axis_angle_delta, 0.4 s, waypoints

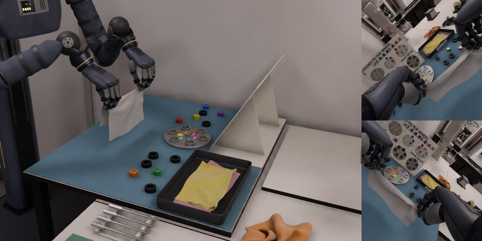R 523 -56 179, 0 7 -100, 94 33 2, 0, tips 15 42 123, 21 56 125, 4 56 124, -12 51 121, -27 54 109. L 498 129 180, 2 -2 -100, -100 1 -2, 0, tips 15 -42 122, 21 -55 125, 4 -53 124, -12 -50 122, -28 -53 109. Base. Camera 1391 -921 670, -51 75 -41, 82 57 2

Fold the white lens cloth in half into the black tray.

right position: 1.7 -1.9 0.4; rotation: 0.03 -0.03 1.00 0.9; thumb: 0.1 0.6 -0.2; index: 0.0 -0.6 -0.2; middle: 0.0 -0.1 0.0; ring: 0.0 0.0 0.0; little: 0.0 0.0 0.0
left position: 1.2 -2.0 0.3; rotation: -0.40 0.16 0.90 1.0; thumb: 0.1 -0.5 -0.2; index: 0.0 0.5 -0.2; middle: 0.0 0.1 0.0; ring: 0.0 0.0 0.0; little: 0.0 0.0 0.0
base: 0.0 0.0 0.0
